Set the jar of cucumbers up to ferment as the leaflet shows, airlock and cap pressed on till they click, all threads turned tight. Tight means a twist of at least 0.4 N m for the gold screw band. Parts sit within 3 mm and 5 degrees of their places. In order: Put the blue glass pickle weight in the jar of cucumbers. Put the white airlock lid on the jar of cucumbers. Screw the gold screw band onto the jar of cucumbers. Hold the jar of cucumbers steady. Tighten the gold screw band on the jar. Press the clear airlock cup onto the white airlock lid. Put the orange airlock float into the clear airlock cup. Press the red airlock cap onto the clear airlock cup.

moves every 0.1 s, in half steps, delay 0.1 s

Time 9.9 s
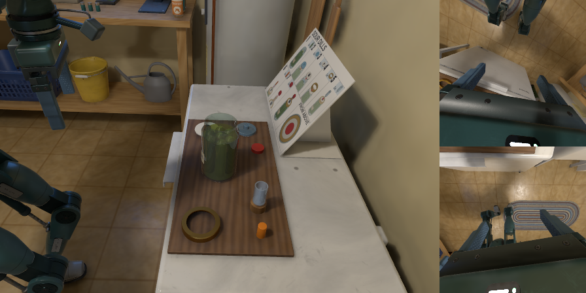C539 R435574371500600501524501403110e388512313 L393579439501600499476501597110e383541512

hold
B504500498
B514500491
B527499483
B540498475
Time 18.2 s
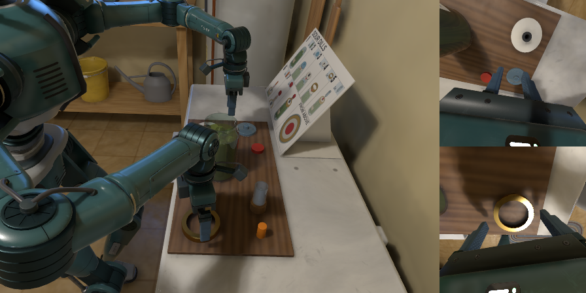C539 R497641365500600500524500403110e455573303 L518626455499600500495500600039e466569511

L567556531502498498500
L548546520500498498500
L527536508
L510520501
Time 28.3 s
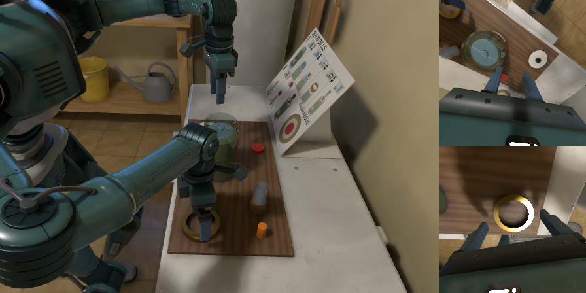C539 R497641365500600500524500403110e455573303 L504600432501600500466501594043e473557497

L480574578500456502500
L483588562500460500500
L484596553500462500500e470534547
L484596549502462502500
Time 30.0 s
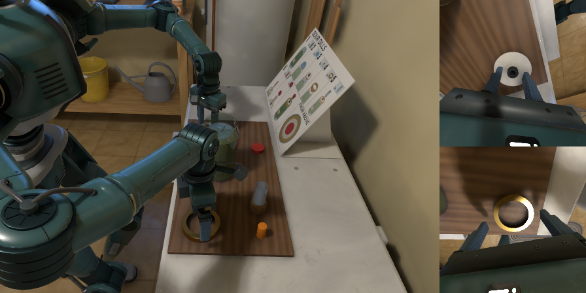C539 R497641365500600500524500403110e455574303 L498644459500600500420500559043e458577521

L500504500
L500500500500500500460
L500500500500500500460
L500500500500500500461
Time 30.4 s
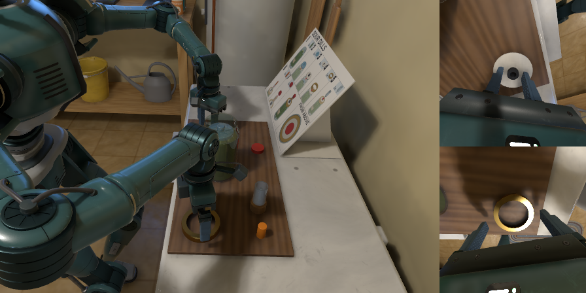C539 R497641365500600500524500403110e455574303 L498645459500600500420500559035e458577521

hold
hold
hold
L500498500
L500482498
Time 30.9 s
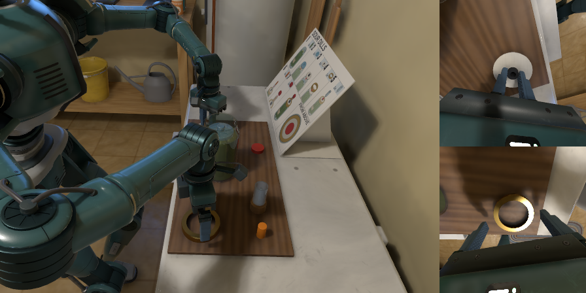C539 R497641365500600500524500403110e455574303 L498645459500600500420500559023e458577521

L500462498500498500500
L503438492500490500500
L505422484500484500500
L506408477500478500500
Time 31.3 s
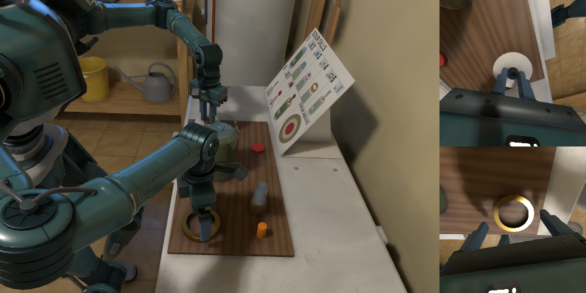C539 R497641365500600500524500403110e455574303 L499636457500600500417500556023e458574521

L506398473500474500500
Re500498500 L508394471500472500500e520450476
L508396469502472500500
L511402459502470500500
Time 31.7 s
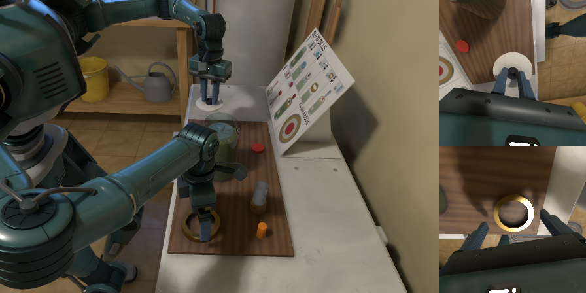C539 R497641365500600500524500403110e455573303 L500614452500600500408500539023e462566518

L514412445500468500500
L516428424500468500500
L519448410500468500500
L522472400500468500500
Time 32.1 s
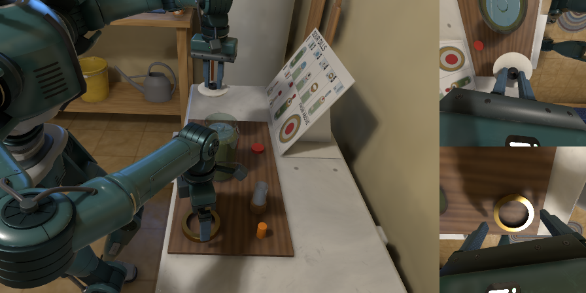C539 R497641365500600500524500403110e455573303 L502596438500600500401500516023e468556506

L524488396500470498500
L520500404500474498500
L517504416500478498500
L512510445500486498500
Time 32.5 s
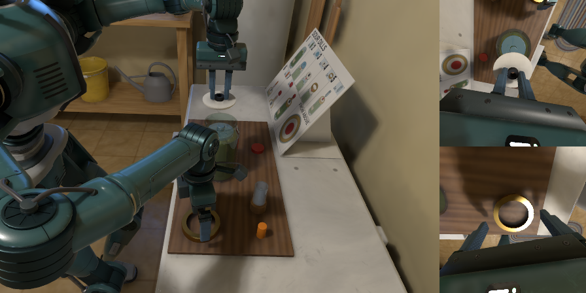C539 R497641365500600500524500403110e455573303 L506594417499600501400499495023e475553486

L508516471498494498500
L503514490
L502506498500500500500
hold
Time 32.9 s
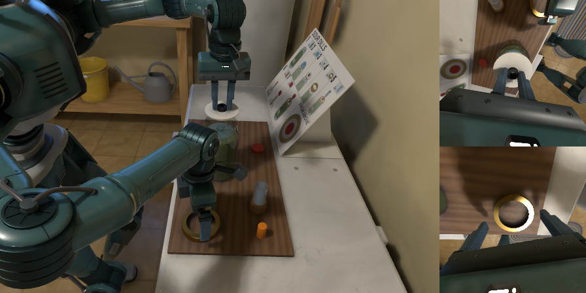C539 R497641365500600500524500403110e455573303 L508596411500600500401500490023e476553479

hold
L498514500
L498526500
L498528500
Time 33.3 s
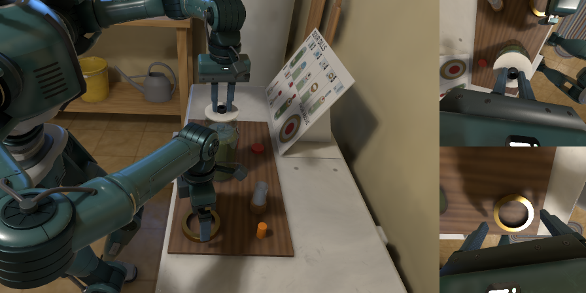C539 R497641365500600500524500403110e455573303 L507598411500600500400500490023e476554478

L500522500
L500520502
L500518502
L500512500
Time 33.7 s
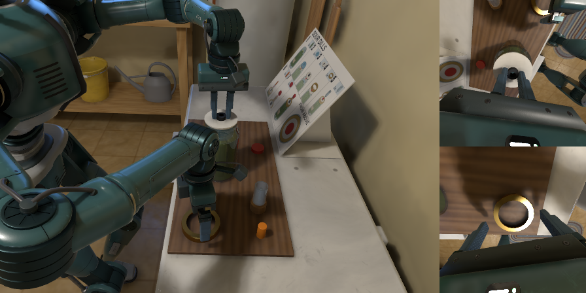C539 R497641365500600500524500403110e455573303 L507603411500600500401500490023e477557479

hold
hold
hold
R504514498
R506528496
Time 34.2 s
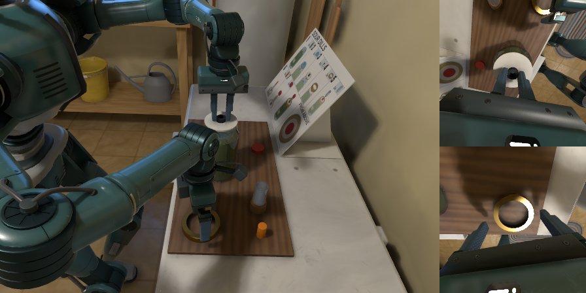C539 R497641365500600500524500403110e455573303 L507604411500600500401500490023e477557479

R504534498
R502530500500500500460 L500500500500500500512
R500518500500500500460
R500506500500500500460
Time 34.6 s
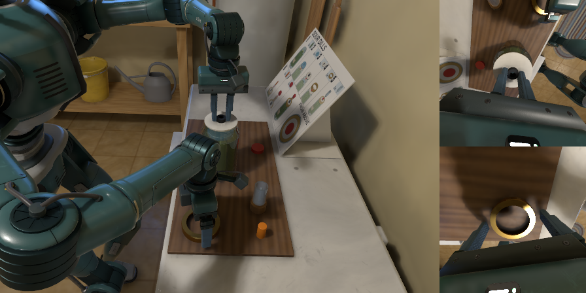C539 R497647364500600500524500403104e455576304 L507604411500600500401500490024e477557479

R500500500500500500460
R500500500500500500490
R500500500500500500490
R500496500500500500490 L500496500
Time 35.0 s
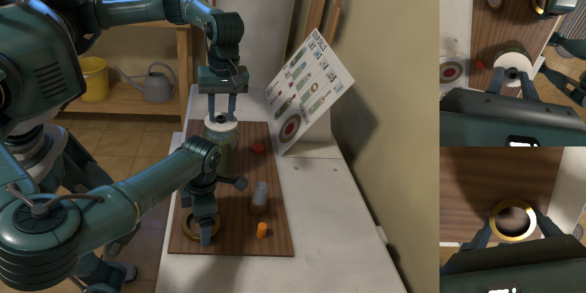C539 R497648364500600500524500403089e455576304 L507604411500600500401500490035e477557479

R500482500 L498482504498500500500
R500462502 L497470510494500500540
R501438508500494500500 L494474527478500498540e487494563
R503420516500490500500 L491488543459500495540e475520610
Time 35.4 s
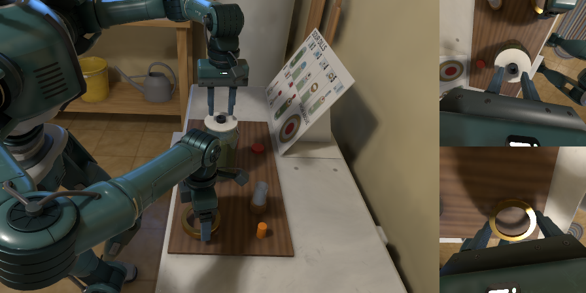C539 R497642365500600500524500403089e455575304 L507600412500600496400500490041e476556481

R506406524500486500500 L490498553449500494540
R508398527498482500500 L490504551447500494540
R508396525498482500500 L491510539450500496540
R508396529500482502500 L492516531450500496538
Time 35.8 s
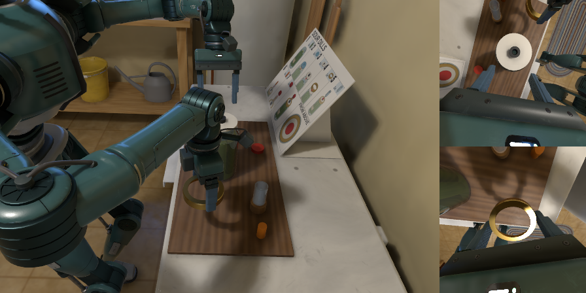C539 R499621370501600500536500407089e457567306 L505599423504592461401501490077e469563506

R509400539500482502500 L496524522448500496500
R512408553500480500500 L497530516448500496500
R516426571500478500500 L498538506447500494500
R519448587500478500500e536466577 L500542496449500494500
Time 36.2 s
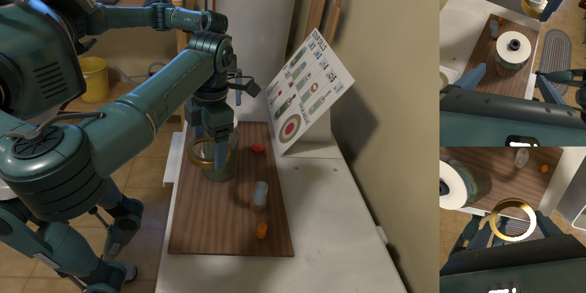C539 R501601379500600500549500413089e462558313 L505605428507570429401500490110e456577523

R520470601500480500500e537474591 L503550490449500494500
R521488605500482498500e534486596 L505554484447500494500
R520498599500484498500e525494588 L504558480447500494500
R517504583502486498500 L506558479449500494500
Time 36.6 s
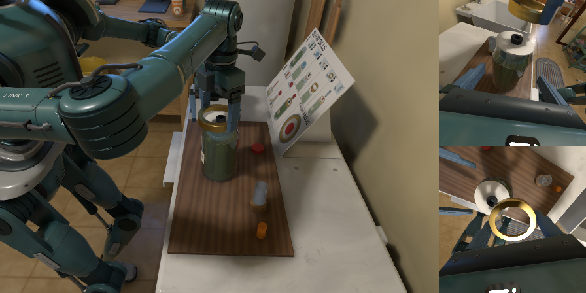C539 R505595400500600499561500421089e470552332 L505616425509538408400500490110e446594527

R510512555502490500500 L505552482455500496500
R506518530500494500500 L503540488465500495500
R503512512 L501520492482500497500
L500506496494500498500
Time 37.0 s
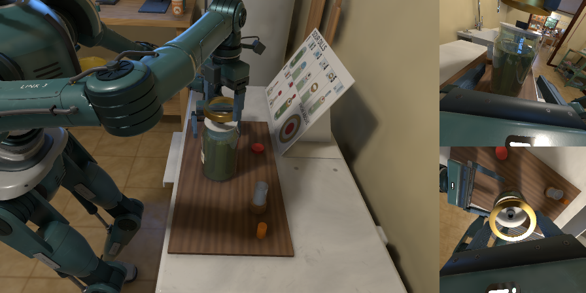C539 R507598411500600500566500425089e473553344 L506626422510510401400500490110e439612519

R500500500
hold
L500502496
L503508482
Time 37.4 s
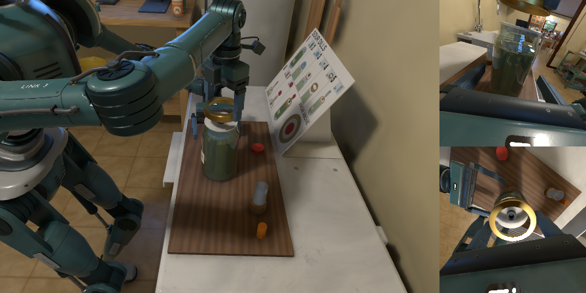C539 R507598411500600500566500425089e473553345 L506626422510509401400500490110e438614518

L507514465
L508514455
L508510451
L506506453
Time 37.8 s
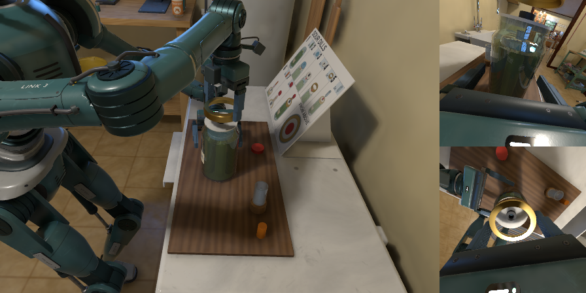C539 R507598411500600500566500425089e473553345 L508628414510509401400500490110e441616514

L505502461
L502500478
hold
hold
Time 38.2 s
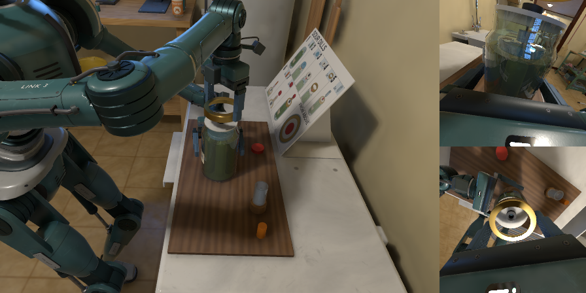C539 R507598411500600500566500425089e473553345 L508629408510509401400500490110e444618508

L500500502500500500460
L500500500500500500460
L500500500500500500460
L500500500500500500460
L498500500500500500490
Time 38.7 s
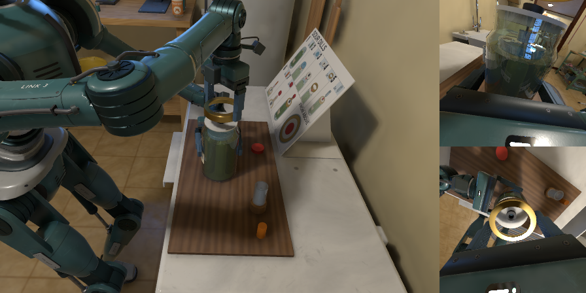C539 R507598411500600500566500425089e473553345 L509629408510509401401500490097e444618508

L498500500500500500490
L498500500500500500490
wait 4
R498516502
R496532504
R496534502
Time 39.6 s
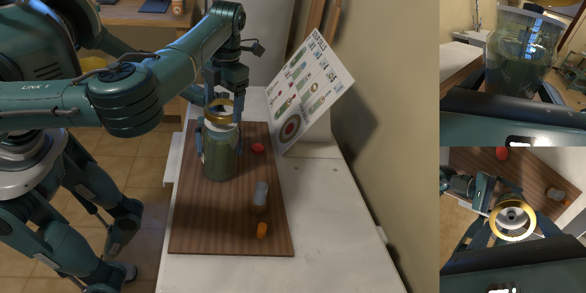C539 R507600411500600500566500425089e474554345 L509629408510509401401500490097e444618509

R496526502
R498522500
R500520500
R500512500
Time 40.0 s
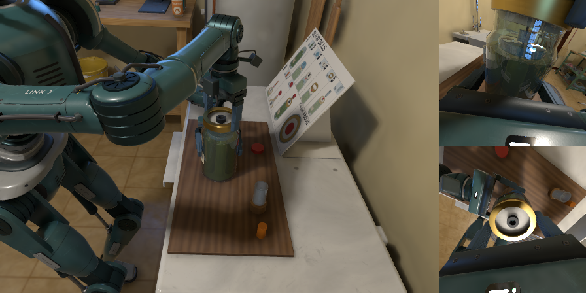C539 R507606412500600500566500425089e474557344 L509629408510509401401500490097e444618509

hold
hold
R500504500500528498500
R500504500500558498500
R500504500500582500500
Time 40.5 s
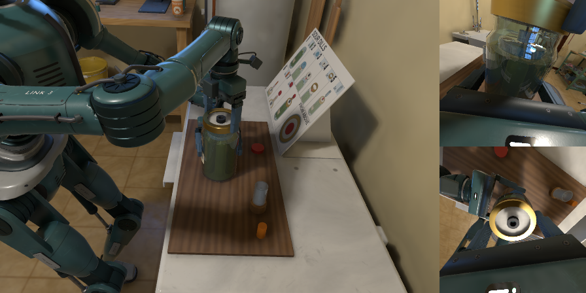C539 R507606412500600500561500420089e474557344 L509629408510509401401500490097e444618508

R500504500500596500500
R500504500500604498500
R500504500500606498500
R500504500502606500500
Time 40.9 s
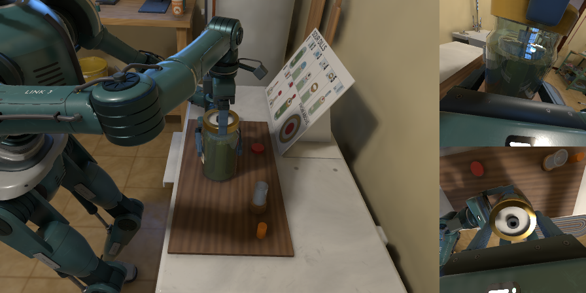C539 R507606412500600500498500400089e474557344 L509629408510509401401500490097e444618508

R500504500502606500500e498490496
R500504500502606500500
R500504500502604498500
R500504500502604498500
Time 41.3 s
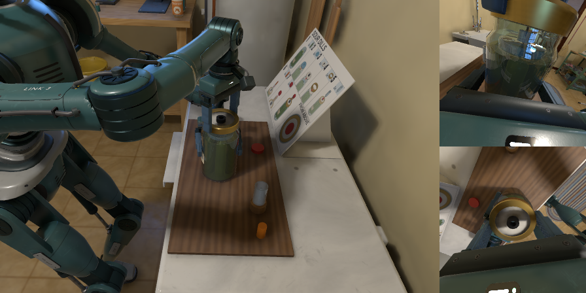C539 R507607412500600500429500430089e474555344 L509629408510509401401500490097e444618509

R500504500502606498500
R502504500502606498500
R502504500502604498500
R500504500502604498500
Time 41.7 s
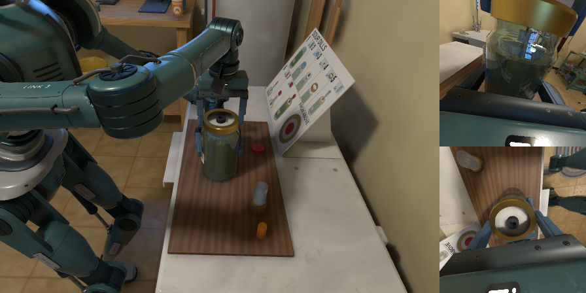C539 R507607412499600500400499500089e474554345 L509629408510509401401500490097e444618509

R502504500500606498500e498488500
R502504500500604498500
R500504500500604498500
R500504498500606498500
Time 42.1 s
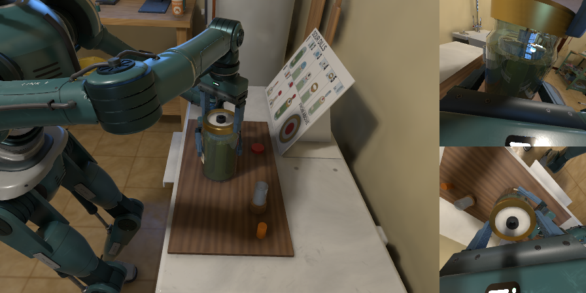C539 R507607412499600501428499569089e473552344 L509629408510509401401500490097e444618508

R502504498498606498500
R502504498498604498500
R502504498498606498500
R500504498498606498500e496482504
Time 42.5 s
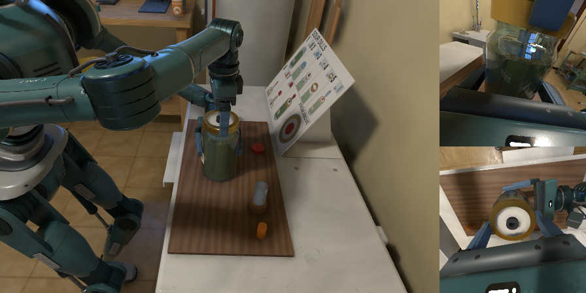C539 R507607412500600501496499600089e473551344 L509629408510509401401500490097e444618508

R500504498500604500500
R500504500500604500500
R502504500500606500500
R502504498500606500500
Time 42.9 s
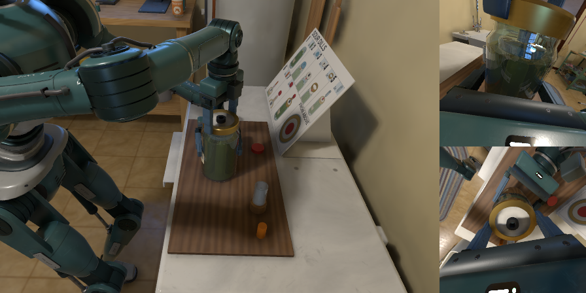C539 R507607412500600500567500574089e472548345 L509629408510509401401500490097e444618509

R502504498500604500500
R502504498500590500500
R502504498500572500500
R502504498500542500500
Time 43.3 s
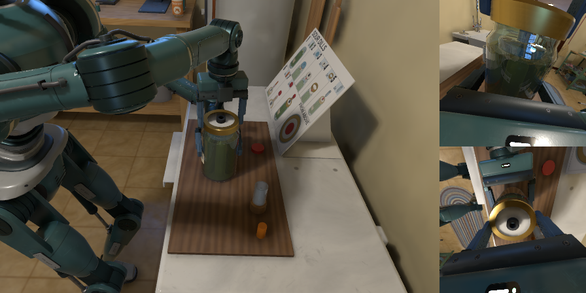C539 R507608412500600500599500512089e472545346 L509629408510509401401500490097e444618508

R502502498500516500500
hold
hold
R502502498500502500510
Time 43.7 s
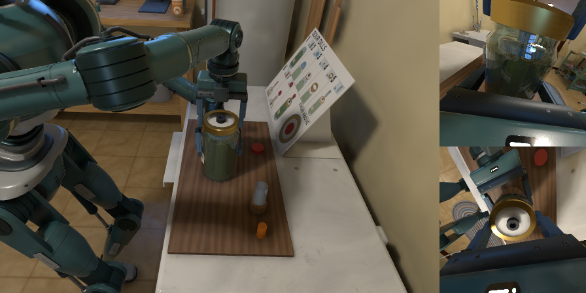C539 R507608412500600500600500493089e472545346 L509629408510509401401500490097e444618509

hold
hold
R500500500
R498500500500484500500
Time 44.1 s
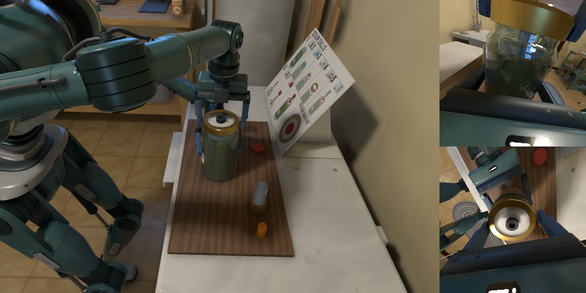C539 R507608412500600500600500492099e472545346 L509629408510509401401500490097e444618509

R498500500500456500500
R500500500500428500500
R500500502500408500500
R500500502500396500500
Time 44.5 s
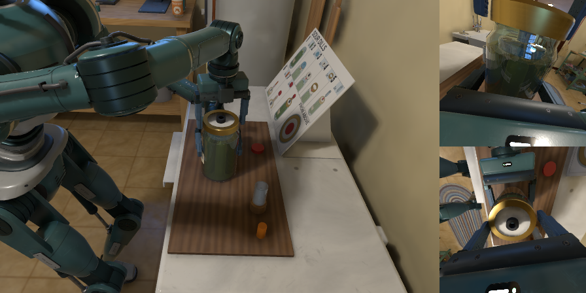C539 R507608412500600500595500531099e472546345 L509629408510509401401500490097e444618509

R500500500498392500500
R500500500498394500500
R498500500500394500500
R498498500500392500500
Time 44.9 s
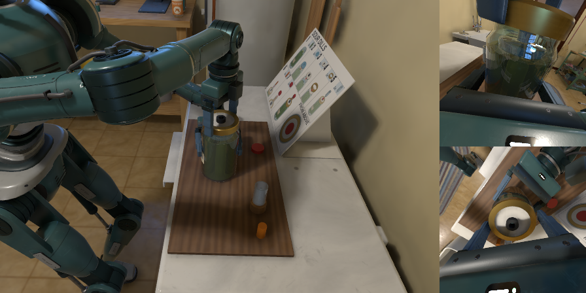C539 R507608412500600500545500589099e473549345 L509629408510509401401500490097e444618509

R500500500500392500500
R500500502500392500500e500504498
R500500500498392500500
R500500500498392500500
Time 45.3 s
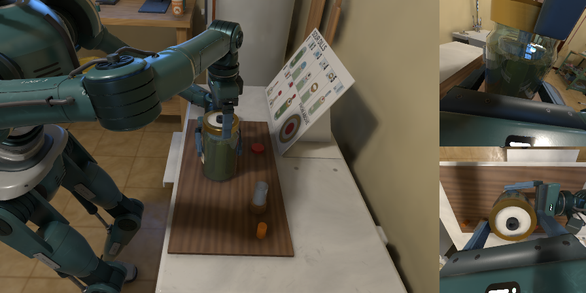C539 R507608412500600500467500594099e473551344 L509629408510509401401500490097e444618509

R500500500500392500500
R500500500500392500500
R498500500500394500500
R498500500498400500500
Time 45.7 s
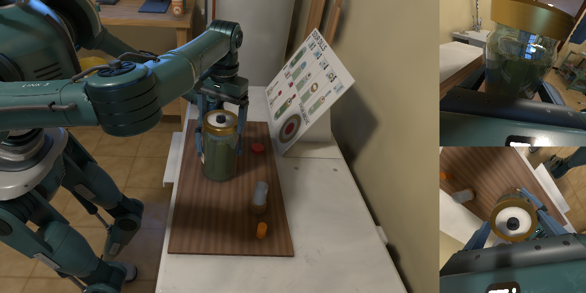C539 R507608412500600500409500542099e473553344 L509629408510509401401500490097e444618509

R500500500498416500500
R500500500500442500460
R500500500500474500460
R500500500500494500460
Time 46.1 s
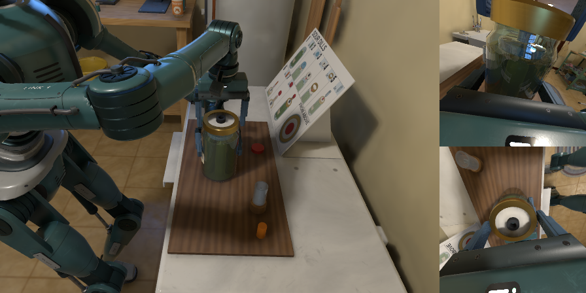C539 R507608412500600500401500490092e474555344 L509629408510509401401500490097e444618509

R500500500500500500490
R500500500500500500490
R500500500500500500490
R500500500500514500500
R500500500500540500500
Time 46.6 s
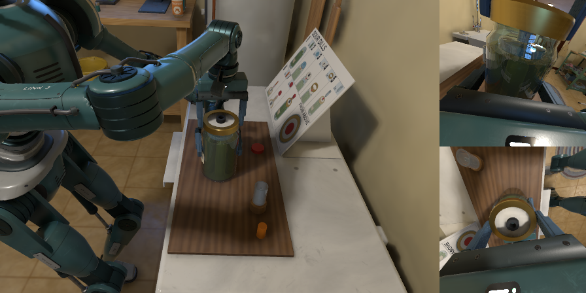C539 R507608412500600500401500490090e474555344 L509629408510509401401500490097e444618509

R500500500500568500500
R500500500500588500500
R502500500502596500500
R502500500502600500500e498488500
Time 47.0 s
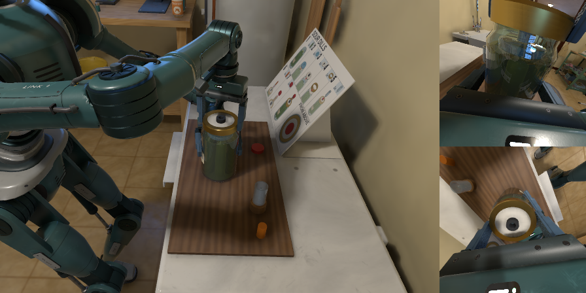C539 R507608412500600500409500542090e473554344 L509629408510509401401500490097e444618509

R502500500502602500500
R502500500502600500500
R502500500502600498500
R502500500502600498500
